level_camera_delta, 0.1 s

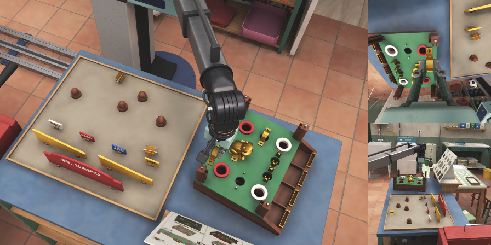R 126 933 456, 0 100 0, -86 0 51, 15. Base. Camera 1147, 3 86 50, 100 -4 0

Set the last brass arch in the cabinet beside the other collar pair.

R500500500500500500491 B502500500
